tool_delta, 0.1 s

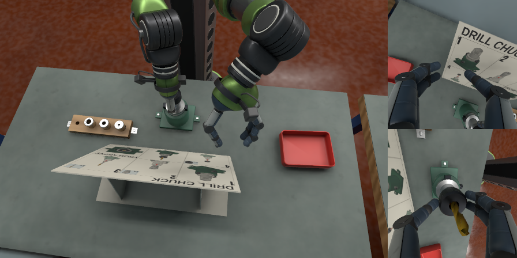R -82 601 358, 0 98 21, -2 -21 98, 49, tips 0 -34 145, 12 32 147, -12 32 146. L 72 488 174, 3 86 -50, -99 -6 -16, 44, tips 0 32 145, 12 -30 147, -12 -30 147. Base. Camera 762, -3 93 38, 100 3 0

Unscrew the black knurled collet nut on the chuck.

R501500500500487563503t500499500i500502500m500502500 L500500500500500500501t500500500i500500500m500500500 B500500500
